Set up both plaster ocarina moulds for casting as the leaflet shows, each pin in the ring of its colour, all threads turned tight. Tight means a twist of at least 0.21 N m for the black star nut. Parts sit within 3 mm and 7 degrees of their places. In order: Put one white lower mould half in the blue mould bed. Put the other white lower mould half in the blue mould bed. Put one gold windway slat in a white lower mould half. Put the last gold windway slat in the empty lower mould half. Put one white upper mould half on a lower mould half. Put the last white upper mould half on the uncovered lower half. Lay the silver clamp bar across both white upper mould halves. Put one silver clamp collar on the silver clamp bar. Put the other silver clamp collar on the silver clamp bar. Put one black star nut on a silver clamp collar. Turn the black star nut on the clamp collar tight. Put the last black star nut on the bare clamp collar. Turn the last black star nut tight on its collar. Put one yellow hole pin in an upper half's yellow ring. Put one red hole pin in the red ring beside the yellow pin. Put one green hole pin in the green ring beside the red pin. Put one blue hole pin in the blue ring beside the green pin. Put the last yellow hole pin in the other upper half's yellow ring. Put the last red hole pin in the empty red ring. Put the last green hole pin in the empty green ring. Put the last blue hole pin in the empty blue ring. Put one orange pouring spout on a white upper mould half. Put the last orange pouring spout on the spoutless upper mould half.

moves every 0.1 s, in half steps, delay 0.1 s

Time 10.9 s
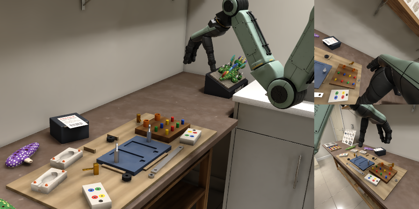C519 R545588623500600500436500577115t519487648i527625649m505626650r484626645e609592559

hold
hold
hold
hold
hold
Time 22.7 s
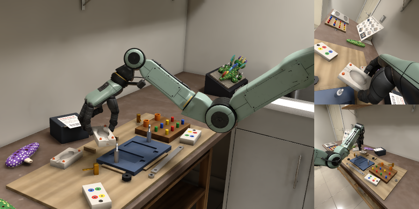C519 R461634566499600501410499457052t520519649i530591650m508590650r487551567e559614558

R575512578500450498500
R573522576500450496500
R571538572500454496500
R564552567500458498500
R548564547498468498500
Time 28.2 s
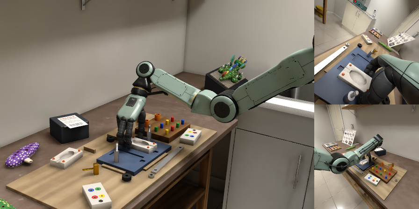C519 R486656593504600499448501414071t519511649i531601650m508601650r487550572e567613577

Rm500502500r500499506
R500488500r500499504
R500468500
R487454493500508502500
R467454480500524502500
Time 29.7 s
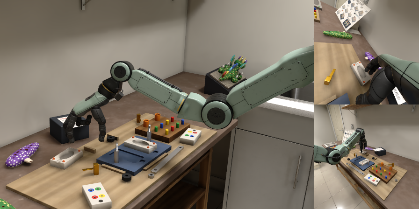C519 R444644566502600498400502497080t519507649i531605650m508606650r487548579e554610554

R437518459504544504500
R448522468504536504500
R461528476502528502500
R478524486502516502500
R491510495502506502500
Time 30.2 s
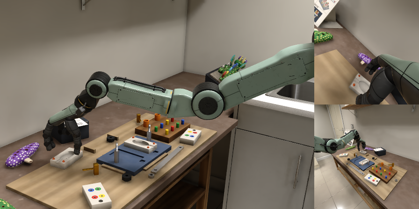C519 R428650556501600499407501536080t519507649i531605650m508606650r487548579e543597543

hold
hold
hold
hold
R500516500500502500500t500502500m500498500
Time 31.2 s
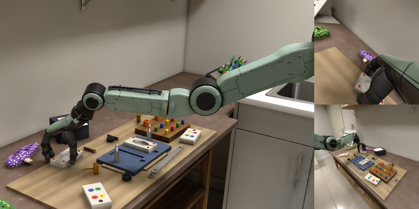C519 R427658556500600500408500540071t520511649i530603650m508601650r487548579e542594542

Rt500504500i500496500m500495500
Rt500504500i500496500m500495500
Rt500504500i500496500m500494500
Rt500504500i500495500m500494500
Rt500504500i500495500m500498500
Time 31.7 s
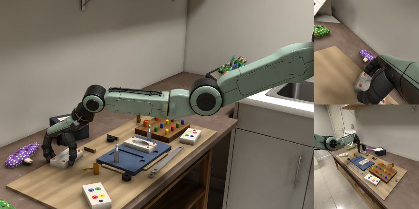C519 R427659556500600500408500540059t520517649i530597650m508593650r487548579e542594542

Rt500499500i500495500m500500499
Ri500494500
Rt500505499i500497499m500496499
Rt501518498i500494499m500491499r500500498
Rt502528495i499490498m500487497r500500496
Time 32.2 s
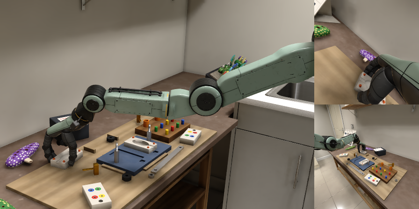C519 R427659556500600500408500540056t519516649i531591650m508592650r487548579e542594542

Rt502530494i499487498m500486496
Rt502530494i499486498m500485496r500500496
R500498500i499485497r500500497
R500492500r500500497
R502486500m499485496r500501497
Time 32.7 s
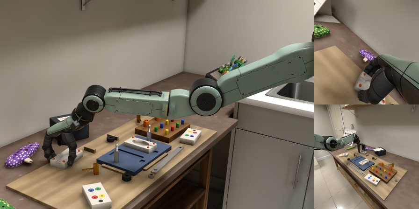C519 R427659556500600500408500540052t520519649i531590650m508590650r487549574e542594542

R512478501500496500500
R524470501500490500500i498487498r500501497
R532466500500488500500
R540464501500484500500r500501497
R548466501500480500500
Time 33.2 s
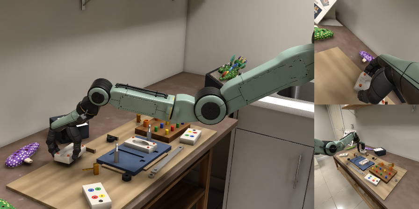C519 R431653556500600500406499534052t520519649i531590650m508590650r487550570e547603543

R554466500500478498500
R562464499500476498500r500501499
R573458502500470498500
R581454505500464498500
R587452506498456498500
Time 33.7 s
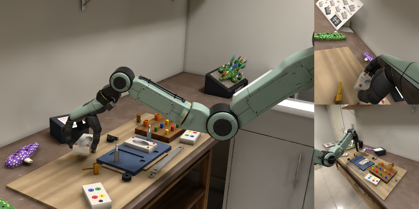C519 R448643556499600501401499512052t520519649i530590650m508590650r487551567e559617546

R591452508498450496500
R594452511500446496500
R590454514500442498500
R582464517500438496500
R571476520500436496500
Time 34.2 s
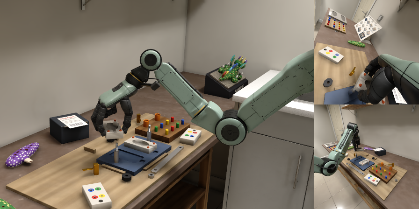C519 R473630558498600501406498465052t520519649i530590650m508590650r487551567e568623554

R555496524498436496500
R543520525498440496500
R527554523500450496500
R514578519500462498500
R507584511500478498500
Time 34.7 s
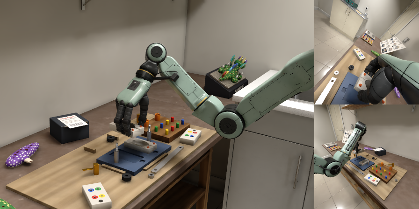C519 R487634564499600500440500420052t520519649i530590650m508590650r487551567e569622563

R503574506500492500500
R502550502
R502530500
R500520500
R500516500
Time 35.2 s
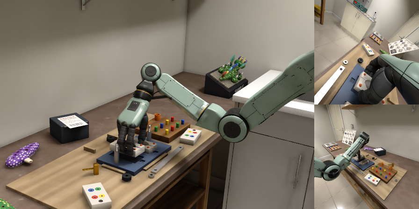C519 R488651566500600500448500414052t520519649i530590650m508590650r487551567e573625562

R500508500
hold
R500498500
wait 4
R500504500502498502500
R500510500
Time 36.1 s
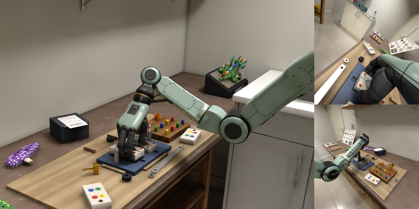C519 R488653565500600500448500415052t520519649i530590650m508590650r487551567e573625562

R500512500502498502500
R500510500
R502508500
R502506500
hold
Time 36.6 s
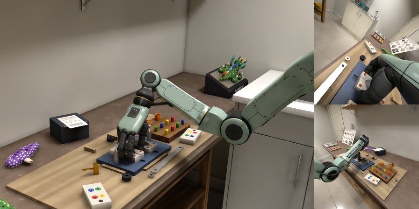C519 R488656566499600501449500414052t520519649i530590650m508590650r487551567e574626561

hold
R500502500t501522496i499490498m500488496
Rt500508499i500496499m500496499
Rt500499500i500501500m500501500
hold
Ri500501500m500501500
Rt500499500i500501500m500501500
Rt500498500i500503500m500503500
Rt500494500i500508500m500507500r500499504
Rt500492500i500513500m500509500r500499506
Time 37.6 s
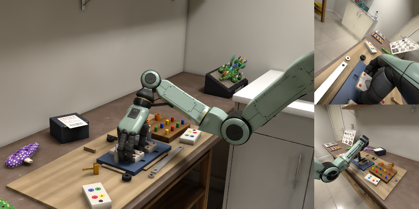C519 R488657566499600501449500414059t520516649i531593650m508594650r487551567e574626561

Rt500491500i500516500m500510500r500499507
Ri500514500m500509500r500499507
R500500500t500497500m500507500r500499506
R500496500i500498500m500506500r500499504
R500478500i500494500r500499502
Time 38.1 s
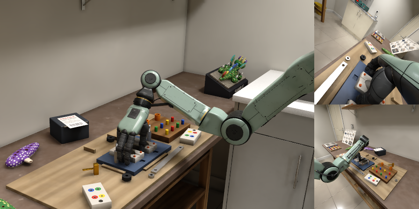C519 R488657566499600501449500414083t520507649i531612650m508607650r487549578e574626561

R502456502i500494500m500499500r500499501
R510442513500504500500m500497500
R519438528498510500500
R523436546498516502500
R523438562498518502500
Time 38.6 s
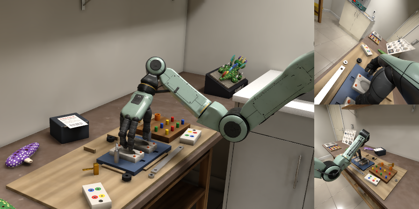C519 R491643570498600501445499417081t520506649i531606650m508606650r487548579e573625564

R515448575498520500500
R501460582498522500500
R488484586498522500500
R479512583498520502500
R477544567500514502500
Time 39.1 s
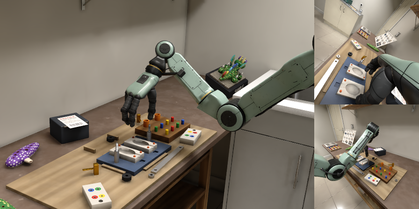C519 R491633591496600499429497429081t520506649i531606650m508606650r487548579e573620574

R479568549500510502500
R487568526
R495556509502502502500
R498532500
R500512498
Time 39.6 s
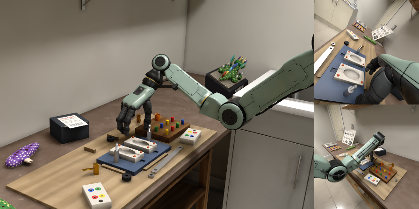C519 R488649601496600499425496434081t520506649i531606650m508606650r487548579e575620578

hold
hold
hold
Rt500498500i499503500m500493499
Rt500492501i496509501m498474489
Rt500486500i493514500m499452464
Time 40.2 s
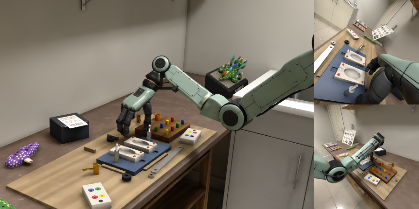C519 R488649601495600500425496434080t520505649i530608650m508602649r487548579e576621577

Rt500484498i493512499m500457453
Rt500489498i493510498m502476454
Rm501493474
hold
Rm500499497
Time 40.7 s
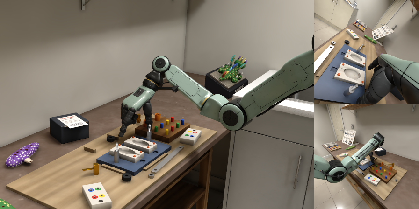C519 R488649601495600500425496434083t520487648i520625648m508553591r487548579e576621577

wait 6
R500498502i500497501
R501490506500502500500t500503501i500491502
R500482514500504500500t500507501i500487501
R500478532500508500500t500510501i500487501
R501480548498512502500t500511500i500489500
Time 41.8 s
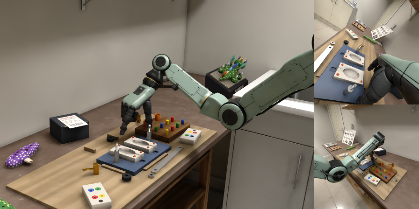C519 R487647602495600500424496435075t520490648i520616650m508552590r487548579e575620578

R501484558498516502500t500510500i500490500
R499488563500516502500t500510500i500489494
R499490564500516502500t500510499i500489488
R499494563500518502500t500510495i501490484
R501496564500518502500t500511488i502492486
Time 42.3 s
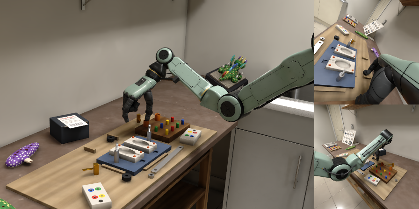C519 R487643618493600499416494447048t520507649i520596644m508552590r487548579e575615585

R501496564500516504500t501511483i502492492
R499500564500516504500t502509485i501497497
R499500564500518502500t502509491i501497499
R501502564500518502500t501505497i501496500
R501504564502518504500t500502499i500496500
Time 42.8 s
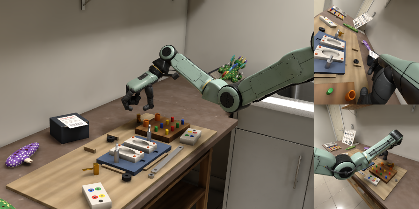C519 R487643636492600500408492462026t522524630i522586630m508552590r487548579e576609593

R499506563502516504500
R499508563502516504500t500501500
R501514562502516502500t500501500
R500518556500516502500t500504499i500496499m500500499r500500499
R499522542500512502500t500501500i500499500m500501500r500500501
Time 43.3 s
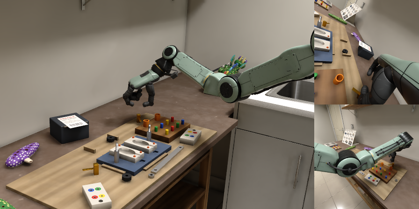C519 R487645654489599501403490477021t522527629i523583630m508552590r487548579e577602601

R499524526502508502500t500502500i500499500
R499526512i500502500r500500501
R500526504
R500524500t500501500i500501500
R500522498
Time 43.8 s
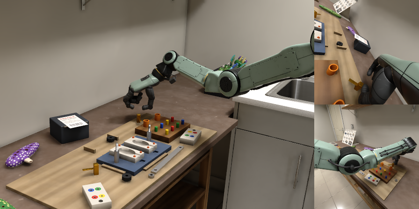C519 R487652661489599502402489483019t522530629i523582630m508553590r487548580e577599603

R500512498
R500504500
R500500500
hold
hold
R500510500t500502500i500499500
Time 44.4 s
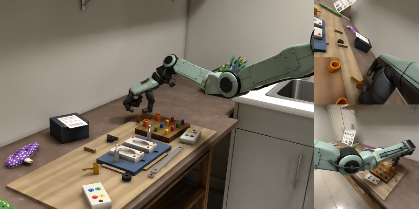C519 R487655661488599503402489483018t522530629i523582630m508553590r487548580e577600603

R500520500500498500500t500505500i500495500
R500524500
R500520502i501495500
R500512502i501495500
Rt500501500i501495500
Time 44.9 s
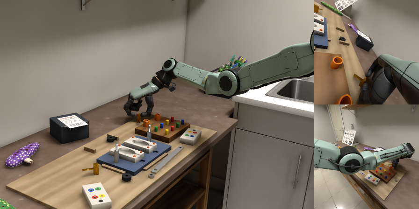C519 R487660661489599502402489482011t522535629i524577630m508553590r487548580e576599604

Rt500502500i500495500
Rt500503500i500495500
Rt500503500i500495500
Rt500503500i501495500
Rt500498500i500498500
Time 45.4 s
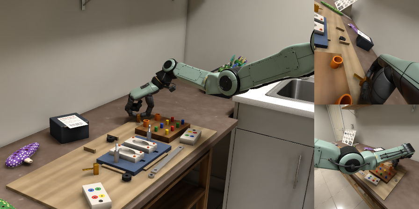C519 R487660661488599502402489482004t522538629i524570631m508553590r487548580e576598604

Rt500501498i500498498m500499499r500500499
Rt501505497i501496497m500499496r500500496
Rt501509496i501494496
Rt501507497m500500496r500500496
Rt501508497i501493497m500500496r500500497
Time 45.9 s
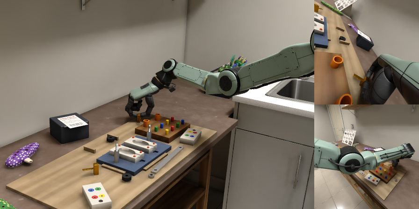C519 R487660661488599502402489482002t522539628i525568630m508552586r487548576e576598604

Rm500500496r500500497
R500494500m500500496r500500497e500494500
R500484500m500500496r500501497e500484500
R500472500e500474500
R500462498m500500496r500501497e500466500
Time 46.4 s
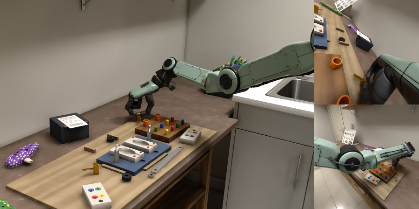C519 R487658661488599502402489482002t522539628i525568630m508552580r487549572e576597604

R502454498e500462500
R500446500t501508497m500501498r500501497e502460500
R500452500e500460500
R500460500m500502499r500502499e500458500
R500462500e500458500
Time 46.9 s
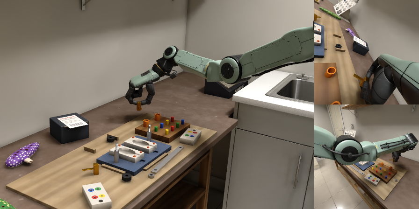C519 R487645661488599503402489482003t522539628i524568630m508553577r487550568e577587604

R500458500e500460500
R500456500e500460500
R500460500e500460500
R500464500e500460500
R500462500e500460500
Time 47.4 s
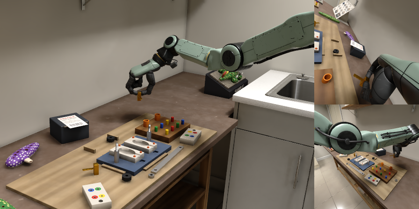C519 R487634661488599503402489482003t522539628i524568630m508554576r487552568e577575604

R500458500e500460500
R502458500e500460500
R502460500e500460500
R500462500e500460500
R500462500e500460500
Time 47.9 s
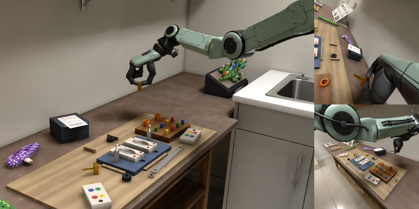C519 R487623661488599503402489482003t522539628i524568630m508554576r487552568e577564604

R500460500e500460500
R500458500e500460500
R500460498e500460500
R500468498e500458500
R500478500e500464502
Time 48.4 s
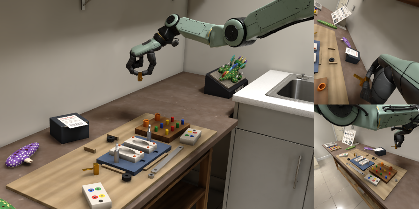C519 R487612661488599503402489482003t522539628i524568630m508554576r487552568e577553604

Re500482502
hold
hold
hold
hold
R503492490500508500500
